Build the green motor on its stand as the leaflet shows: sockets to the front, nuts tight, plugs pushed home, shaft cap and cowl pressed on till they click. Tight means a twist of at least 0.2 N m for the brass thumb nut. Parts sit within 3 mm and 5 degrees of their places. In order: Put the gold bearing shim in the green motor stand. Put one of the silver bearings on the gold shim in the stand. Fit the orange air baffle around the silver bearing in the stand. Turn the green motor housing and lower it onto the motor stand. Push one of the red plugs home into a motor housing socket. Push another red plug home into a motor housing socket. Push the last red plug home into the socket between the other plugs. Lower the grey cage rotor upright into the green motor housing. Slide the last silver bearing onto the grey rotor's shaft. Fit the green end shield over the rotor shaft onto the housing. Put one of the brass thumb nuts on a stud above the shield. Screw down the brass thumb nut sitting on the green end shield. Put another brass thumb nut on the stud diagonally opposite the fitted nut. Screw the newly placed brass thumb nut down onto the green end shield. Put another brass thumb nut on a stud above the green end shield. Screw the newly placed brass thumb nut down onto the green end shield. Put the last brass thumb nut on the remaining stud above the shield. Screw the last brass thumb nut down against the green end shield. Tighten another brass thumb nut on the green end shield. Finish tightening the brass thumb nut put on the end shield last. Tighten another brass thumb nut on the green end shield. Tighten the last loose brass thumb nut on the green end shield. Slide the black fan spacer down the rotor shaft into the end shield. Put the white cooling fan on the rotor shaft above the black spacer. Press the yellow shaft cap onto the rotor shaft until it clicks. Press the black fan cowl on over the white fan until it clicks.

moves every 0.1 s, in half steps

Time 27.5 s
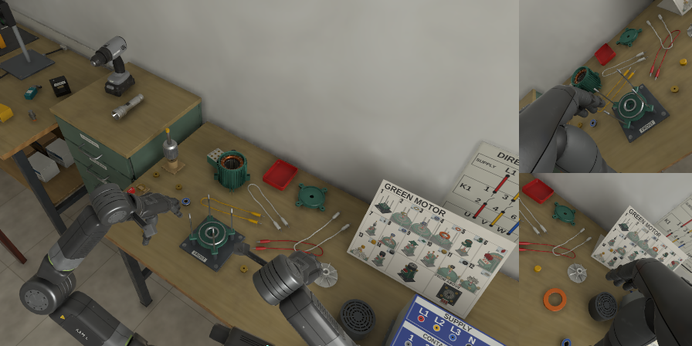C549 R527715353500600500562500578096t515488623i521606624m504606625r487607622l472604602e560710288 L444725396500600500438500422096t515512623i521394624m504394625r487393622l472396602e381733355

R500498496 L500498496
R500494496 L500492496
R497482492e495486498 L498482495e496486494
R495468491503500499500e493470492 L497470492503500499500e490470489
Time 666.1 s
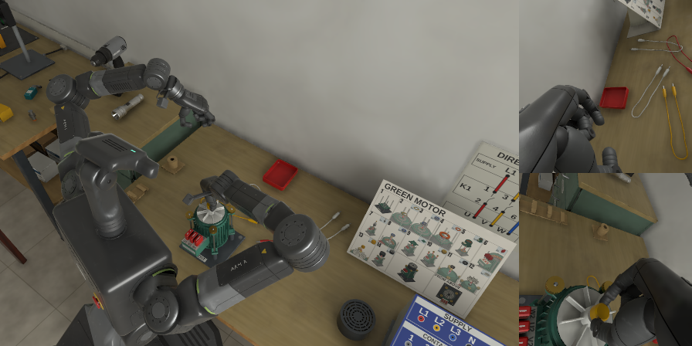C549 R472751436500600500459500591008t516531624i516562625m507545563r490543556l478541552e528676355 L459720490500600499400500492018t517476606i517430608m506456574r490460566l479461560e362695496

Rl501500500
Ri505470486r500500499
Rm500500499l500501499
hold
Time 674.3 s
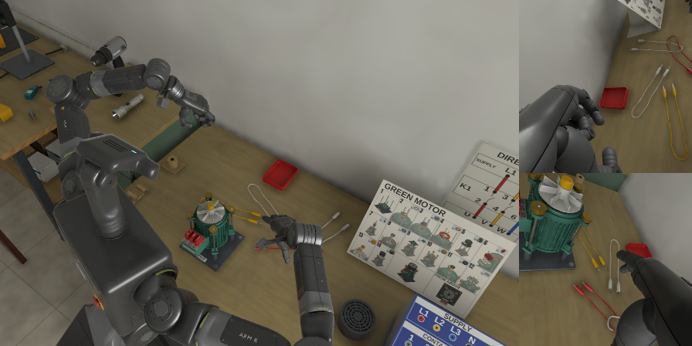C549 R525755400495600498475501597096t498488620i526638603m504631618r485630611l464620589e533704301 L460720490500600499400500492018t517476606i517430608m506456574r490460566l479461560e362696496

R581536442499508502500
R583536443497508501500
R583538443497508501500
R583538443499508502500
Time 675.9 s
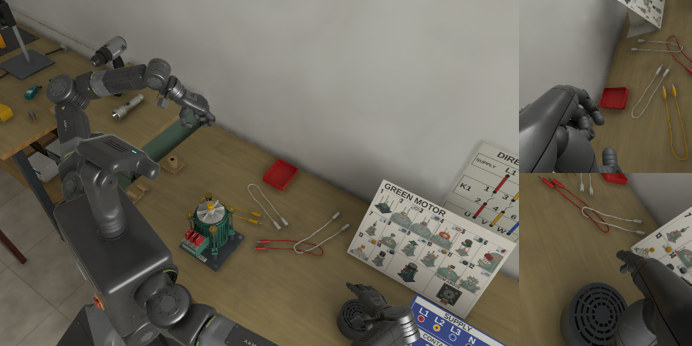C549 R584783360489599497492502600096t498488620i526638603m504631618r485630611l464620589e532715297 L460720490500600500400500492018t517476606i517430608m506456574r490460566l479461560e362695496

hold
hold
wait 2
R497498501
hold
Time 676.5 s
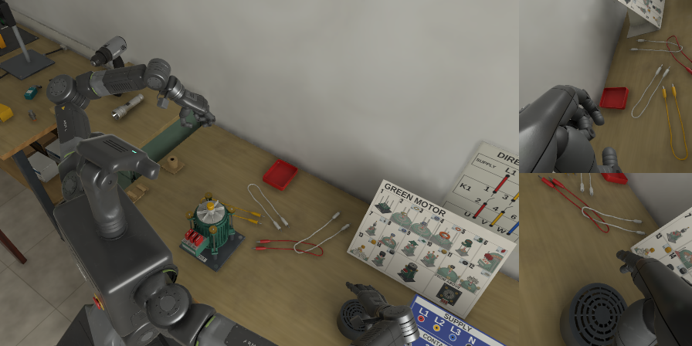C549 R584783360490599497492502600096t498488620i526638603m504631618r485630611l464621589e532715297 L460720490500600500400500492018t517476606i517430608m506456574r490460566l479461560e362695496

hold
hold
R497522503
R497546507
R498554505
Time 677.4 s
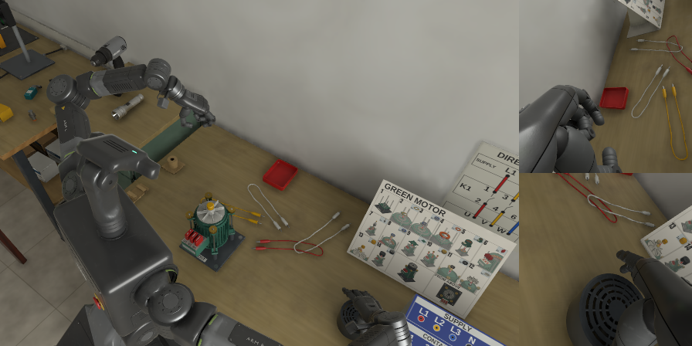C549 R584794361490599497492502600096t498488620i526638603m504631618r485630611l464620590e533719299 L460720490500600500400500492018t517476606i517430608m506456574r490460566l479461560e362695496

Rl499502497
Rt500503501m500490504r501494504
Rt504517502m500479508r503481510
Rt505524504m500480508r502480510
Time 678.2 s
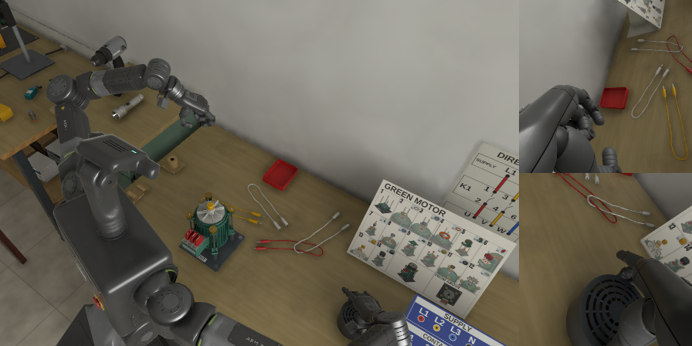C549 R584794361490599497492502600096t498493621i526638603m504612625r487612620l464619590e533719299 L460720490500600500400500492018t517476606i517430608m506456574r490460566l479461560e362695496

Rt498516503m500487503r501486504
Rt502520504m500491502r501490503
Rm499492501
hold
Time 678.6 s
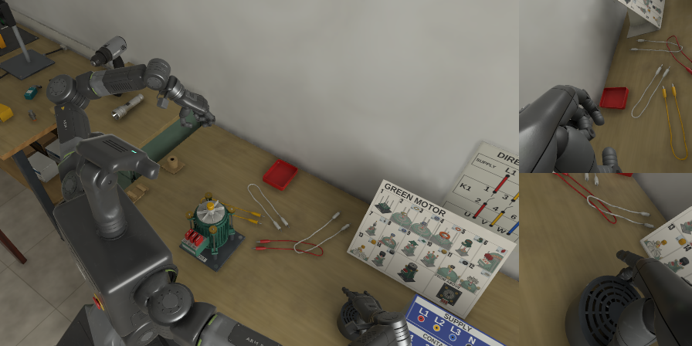C549 R584794361490599498492502600096t499494622i526638603m504612626r487611620l464619590e533719299 L460720490500600500400500492018t517476606i517430608m506456574r490460566l479461560e362695496

hold
R500470500e497482497
R497440501
R486412511500494500500
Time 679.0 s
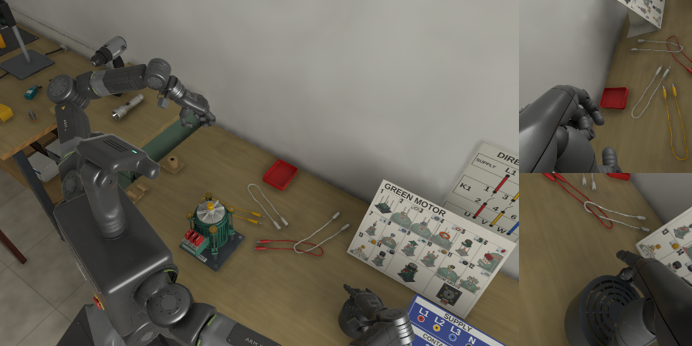C549 R583787361490599497492502600096t500494622i526638603m504612625r487611620l464620590e533716298 L460720490500600500400500492018t517476606i517430608m506456574r490460566l479461560e362695496

R469402519500486500500
R448404532500482500500
R433418542500480500500
R420434550500480500500e492480490 Le500500500
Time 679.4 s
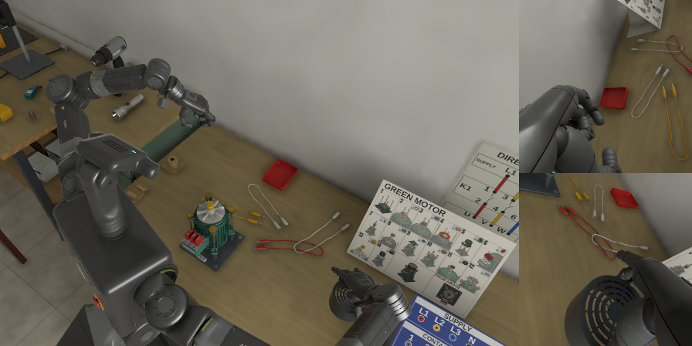C549 R572769368491599496479502598096t500494622i526638603m504612625r487611620l464620590e530712294 L460720490500600500400500492018t517476606i517430608m506456574r490460566l479461560e362695496

R416446554502482501500e493480497
R410452558502482501500
R410458558501480503500
R410460558500480500500
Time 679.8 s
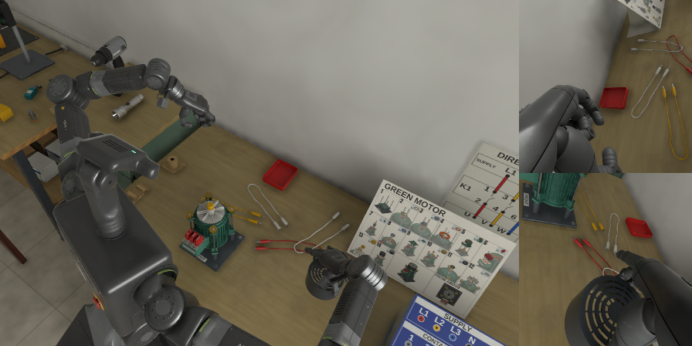C549 R554759379491599495466501594096t500494622i526638603m504612625r487611620l464620590e530709294 L460720490500600500400500492018t517476606i517430608m506456574r490460566l479461560e362695496

R408462557500482500500
R408460557502482501500e509474524
R408460557501482503500
R408460557501480503500
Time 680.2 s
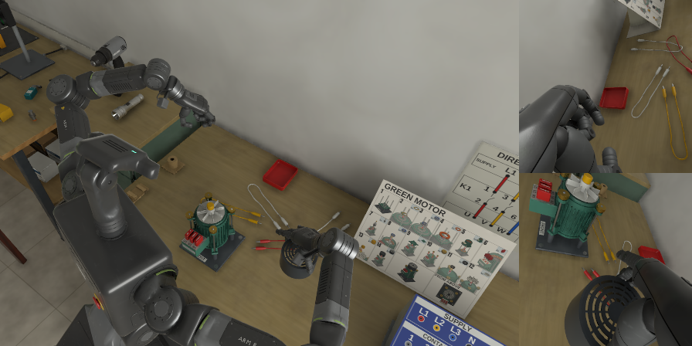C549 R535752391492599494454502589096t500494622i526638603m504612625r487611620l464620590e532704299 L460720490500600500400500492018t517476606i517430608m506456574r490460566l479461560e362695496

R411462556502482501500
R411462556502482501500
R408460557500482500500e515464559
R408460557500482500500e512456567
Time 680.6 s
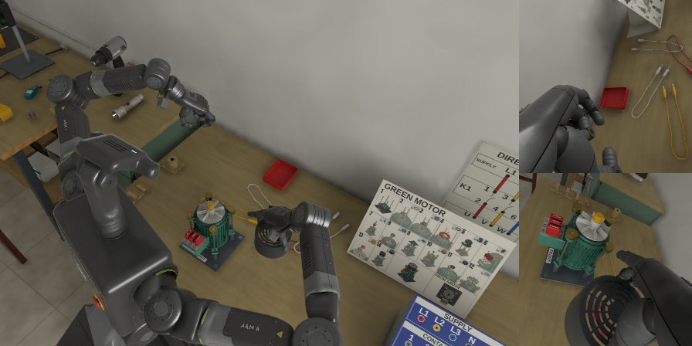C549 R516744403493599493442502582096t500494622i526638603m504612625r487611620l464620589e535698310 L460720490500600500400500492018t517476606i517430608m506456574r490460566l479461560e362695496

R409462555502480501500e508458570
R408462557502480501500e506460575
R409462555502482501500e501462580
R409462555502482501500e497462584
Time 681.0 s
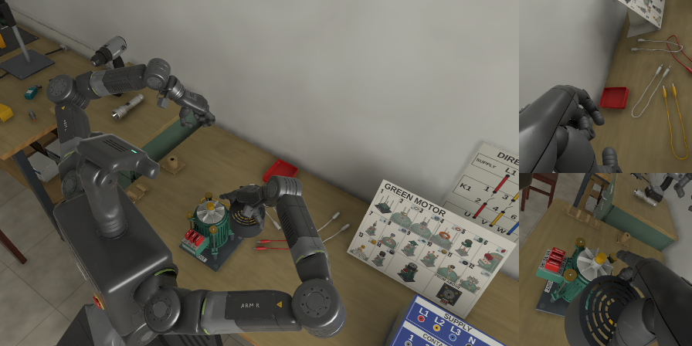C549 R497736415494600492431501573096t500494622i526638603m504612625r487611620l464620589e536689326 L460720490500600499400500492018t517476606i517430608m506456574r490460566l479461560e362695496

R409464555501482503500e493466589
R408468557501482503500e486466595
R409478555502482501500e481472595
R421506548502484501500e484488585
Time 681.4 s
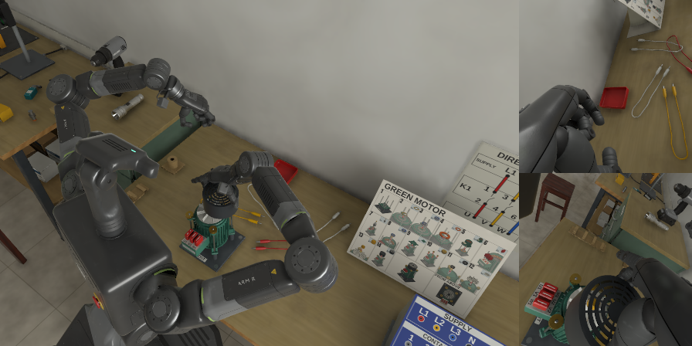C549 R478731427494599492422501563096t500494622i526638603m504612625r487611620l464620589e533682345 L459720490500600499400500492018t517476606i517430608m506456574r490460566l479461560e362695496

R440536536502486501500e490506570
R468556518e498516543
R489556504
R501534494
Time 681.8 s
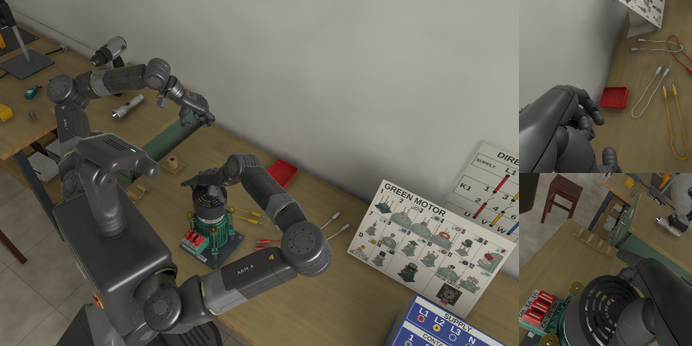C549 R471742431494599491419500559096t500494622i526638603m504612625r487611620l464620589e532684356 L460720490500600499400500492018t517476606i517430608m506456574r490460566l479461560e362695496

R502510495
hold
hold
R499498497500498500500
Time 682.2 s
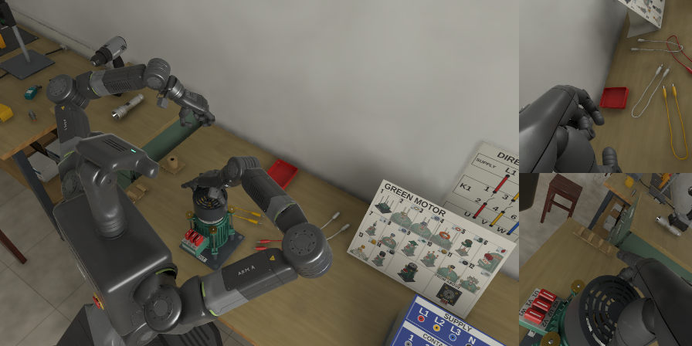C549 R472743431494599492419500559096t500494622i526638603m504612625r487611620l464621589e533685356 L459720490500600499400500492018t517476606i517430608m506456574r490460566l479461560e362695496

hold
R500500496
R498504495503500499500
R498508495
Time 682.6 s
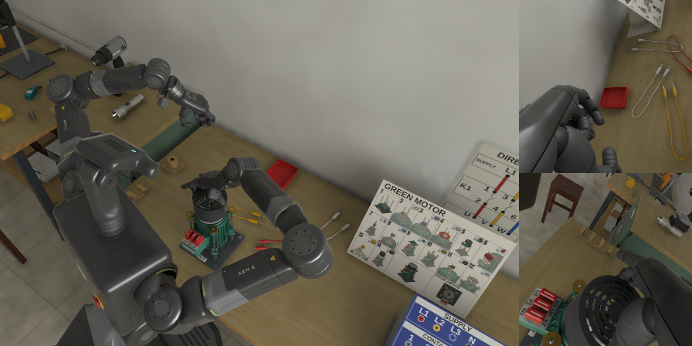C549 R471744431495600492419500558096t500494622i526638603m504612625r487611620l464621589e533686356 L460720490500600499400500492018t517476606i517430608m506456574r490460566l479461560e362695496

R497510497
R499510497
R499510497
R502508496
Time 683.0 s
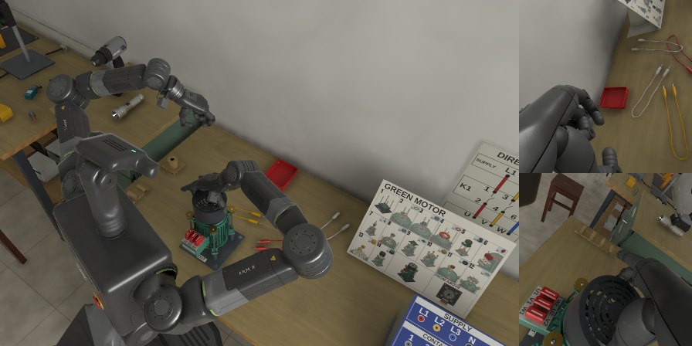C549 R471746431495600493419500558096t500494622i526638603m504612625r487611620l464621588e533686356 L460720490500600499400500492018t517476606i517430608m506456574r490460566l479461560e362695496

R502508496
R501510498
R499510497
R499510497
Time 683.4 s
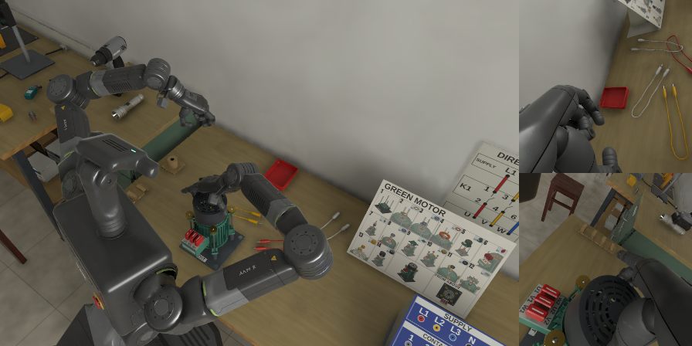C549 R471749431495600493419500558096t500494622i526638603m504612625r487611620l464621588e534688356 L460720490500600499400500492018t517476606i517430608m506456574r490460566l479461560e362695496

R499508497
R499508497502500501500
R499510497
R499508497e497494501
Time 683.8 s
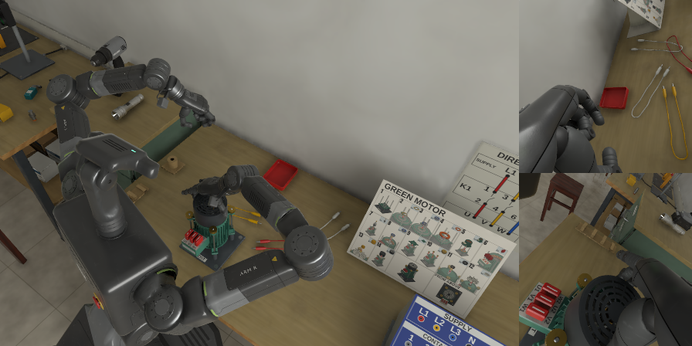C549 R471750431494600494419499559096t500494622i526638603m504612625r487611621l464621588e534689356 L460720490500600499400500492018t517476606i517430608m506456574r490460566l479461560e362695496

R499496497e500500500
R499496497498500499500
hold
hold
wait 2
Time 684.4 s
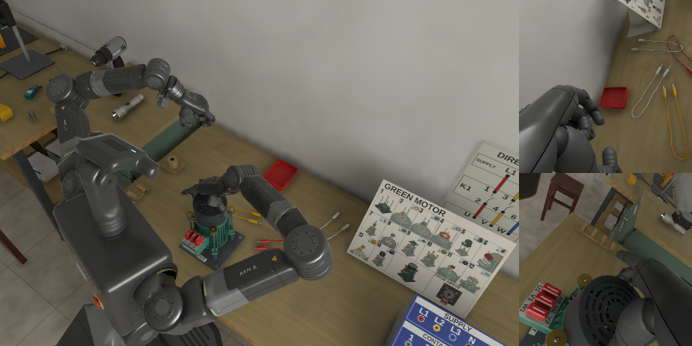C549 R471750431495600493419500559096t500494622i526638603m504612625r487611621l464621588e534689357 L459720490500600499400500492018t517476606i517430608m506456574r490460566l479461560e362695496

R501500498
R501504498
R499506497
R499510497
R499514497
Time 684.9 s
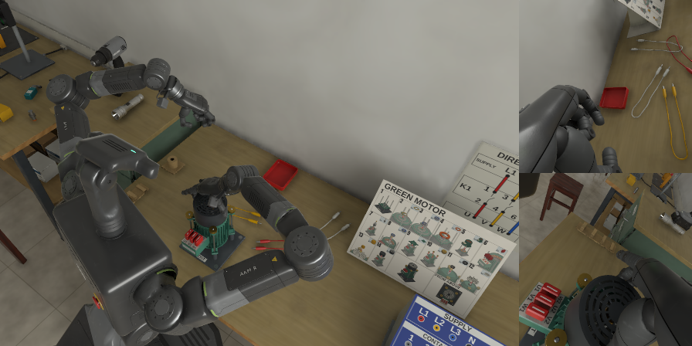C549 R471750431494600494419499559096t500494622i526638603m504612625r487611620l464621588e534689356 L460720490500600499400500492018t517476606i517430608m506456574r490460566l479461560e362695496

R499516497
R499520497
R501522498
R501524498
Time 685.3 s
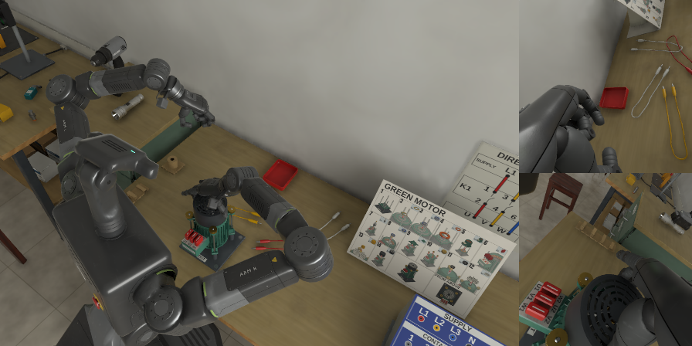C549 R471752431495600494419499559096t500493622i526638603m504612625r487611620l464621588e534690357 L459720490500600500400500492018t517476606i517430608m506456574r490460566l479461560e362695496

R501522498
R499526497
R501526498
R500526500
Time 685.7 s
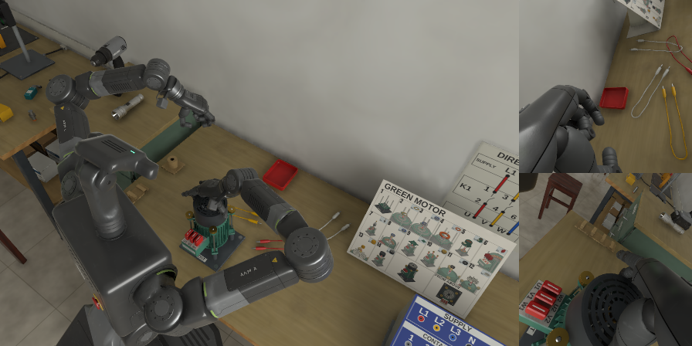C549 R471752431495600495419499559096t500493621i526638603m504611625r487611620l464621588e534690357 L459720490500600500400500492018t517476606i517430608m506456574r490460566l479461560e362695496

R500498500497500501500
hold
hold
R500500500
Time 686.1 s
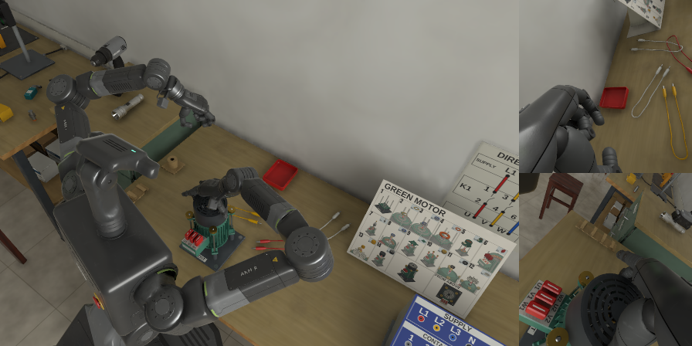C549 R471752431495600494419499559096t500493621i526638603m504611625r487611620l464621588e535690357 L460720490500600499400500492018t517476606i517430608m506456574r490460566l479461560e362695496

hold
hold
R500500500497500501500t493486494m500514496r498514494
Rm500521492r497519490
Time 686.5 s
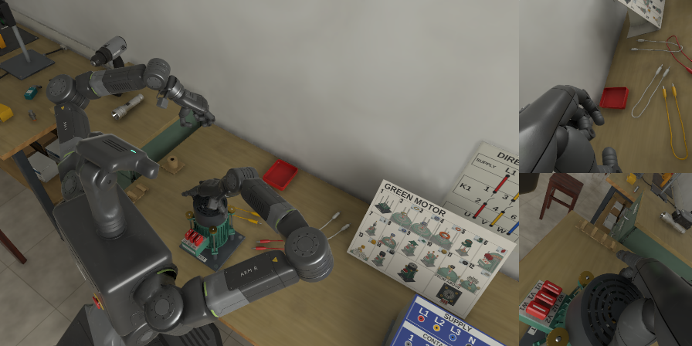C549 R471752431495600494419500559096t499491621i526638603m504613625r487613620l464621588e535690357 L459720490500600499400500492018t517476606i517430608m506456574r490460566l479461560e362695496

Rt493487493m501521491r496519490
R499500497t497493496m500515492r498516489
Rm500505497r500505496
Rm500500501r501500500
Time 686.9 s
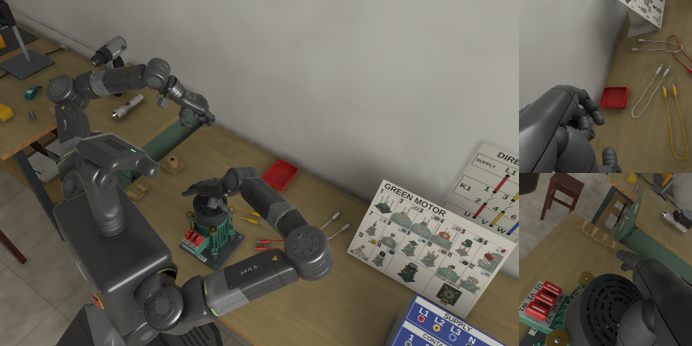C549 R471752431495600493419500559096t492478615i526638603m504636615r484635607l464621588e535690357 L459720490500600499400500492018t517476606i517430608m506456574r490460566l479461560e362695496

Rr501496503
hold
hold
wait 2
R502498496
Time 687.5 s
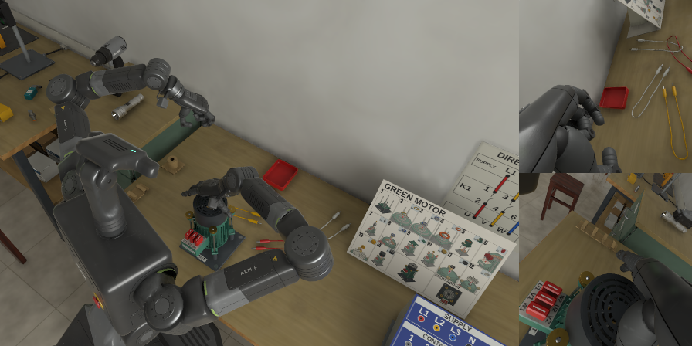C549 R471752431495600493419500559096t492478615i526638603m504634618r485631610l464621588e535690357 L459720490500600499400500492018t517476606i517430608m506456574r490460566l479461560e362695496

R502498495
hold
hold
hold
R499474497
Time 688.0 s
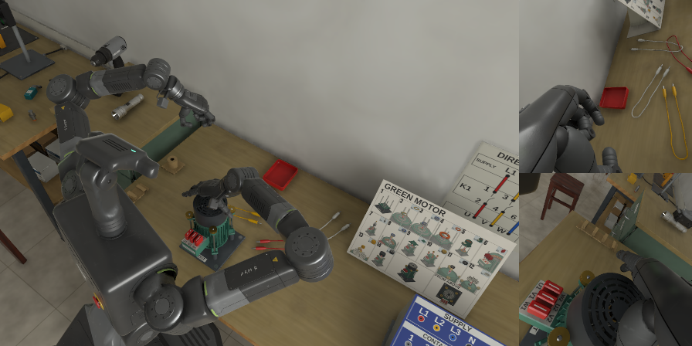C549 R471752430495600493419500559096t492478615i526638603m504634618r485631610l464621588e535690357 L460720490500600499400500492018t517476606i517430608m506456574r490460566l479461560e362695496

R502446496
R508426493502508501500e492464474
R519422487503516499500e490456458
R538432473501526498500e494460436
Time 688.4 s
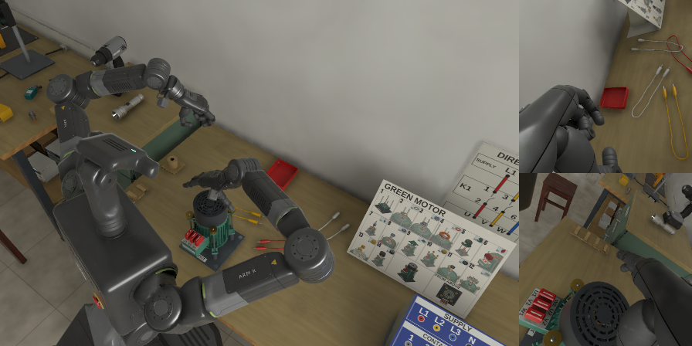C549 R473739430494600494423499563096t492478615i526638603m504634618r485631610l464621588e533684351 L460720490500600499400500492018t517476606i517430608m506456574r490460566l479461560e362695496

R556452464501532498500
R569464459501536498500
R574472459501536498500
R574478459501536498500e495498414
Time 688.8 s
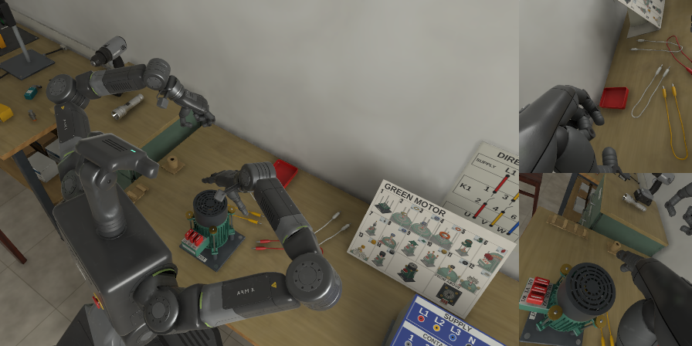C549 R487731422494600496441500580096t492478615i526638603m504634618r485631610l464621588e534681334 L460720490500600499400500492018t517476606i517430608m506456574r490460566l479461560e362695496

R574482459501536498500e489496418
R574482459502536496500
R574482459502536496500
R574484457499536497500
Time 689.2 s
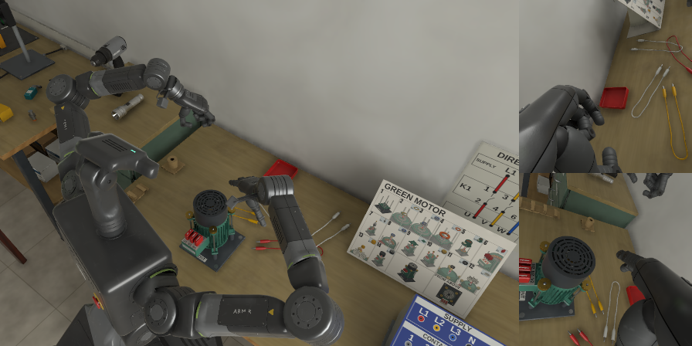C549 R502728414495600499464499593096t492478615i526638603m504634618r485631610l464621588e532682317 L459720490500600499400500492018t517476606i517430608m506456574r490460566l479461560e362695496

R574484457499536497500
R574484459500536496500e484510444
R574484459500536496500e482508448
R574482459500536496500e483510455
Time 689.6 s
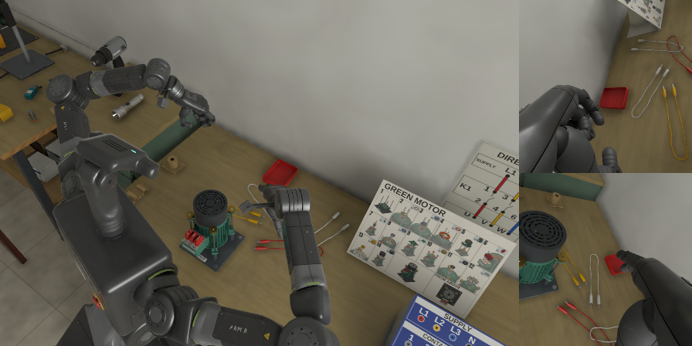C549 R518725406497600500489500599096t492478615i526638603m504634618r485631610l464621588e528685305 L460720490500600499400500492018t517476606i517430608m506456574r490460566l479461560e362695496

R573482461499536497500e486514458
R573484461499536497500e487514466
R573484461499534497500e489514471
R563486467499530497500e491510476
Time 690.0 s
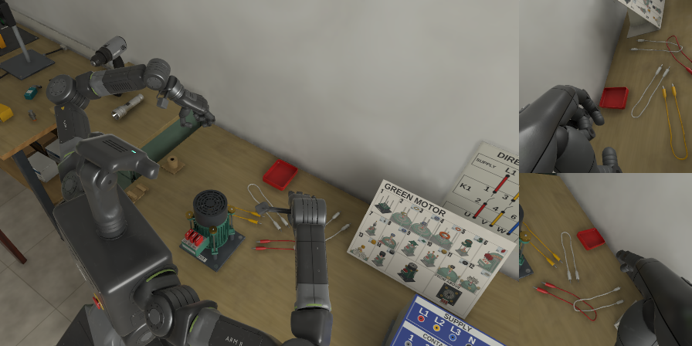C549 R533721397498600501515500599096t492478615i526638603m504634618r485631610l464621588e526688297 L460720490500600499400500492018t517476606i517430608m506456574r490460566l479461560e362696496

R547490473499524497500
R526494486
R509496495499504497500
hold
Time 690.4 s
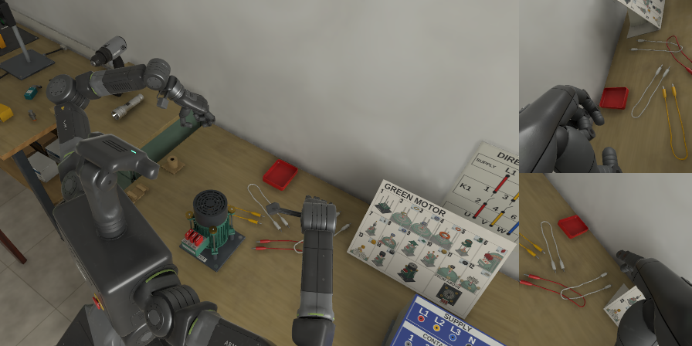C549 R540720394499600500526500597096t492478614i526638603m504634618r485631610l464621588e525689295 L460720490500600500400500492018t517476606i517430608m506456574r490460566l479461560e362695496

hold
hold
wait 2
R499498502
hold
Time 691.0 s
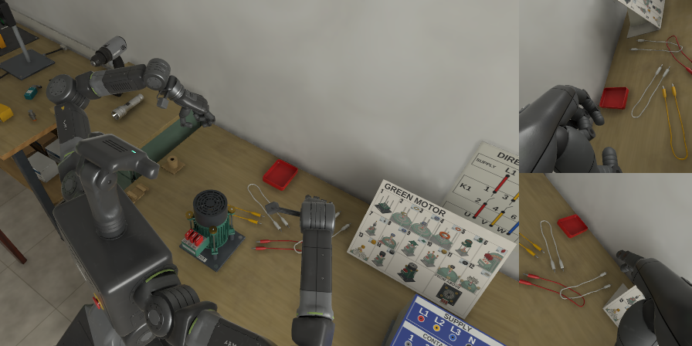C549 R540720394500600500526500597096t492478614i526638603m504634618r485631610l464621588e525689295 L460720490500600500400500492018t517476606i517430608m506456574r490460566l479461560e362695496

hold
hold
hold
hold
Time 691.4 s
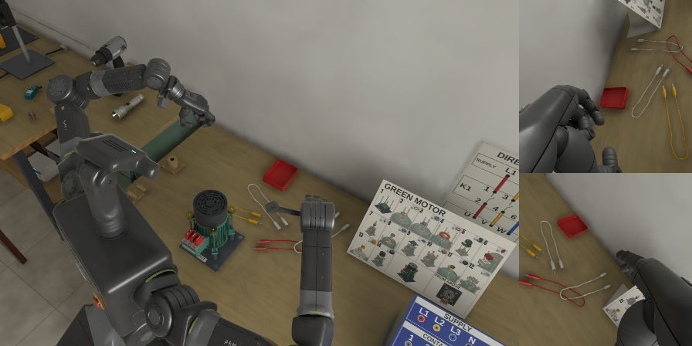C549 R540720394500600500526500597096t492478614i526638603m504634618r485631610l464621588e525689295 L460720490500600500400500492018t517476606i517430608m506456574r490460566l479461560e362695496

hold
hold
hold
hold
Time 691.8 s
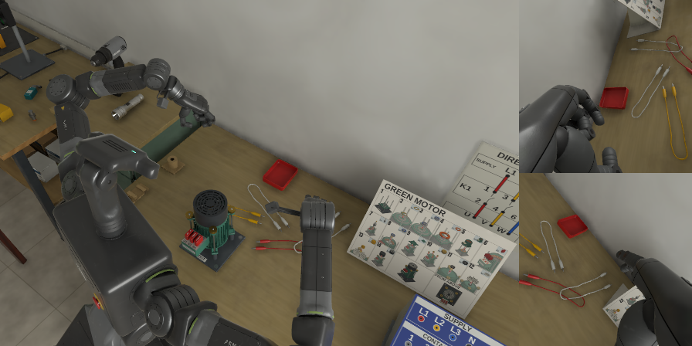C549 R540720394500600500526500597096t492478614i526638603m504634618r485631610l464621588e525689295 L460720490500600500400500492018t517476606i517430608m506456574r490460566l479461560e362695496

done
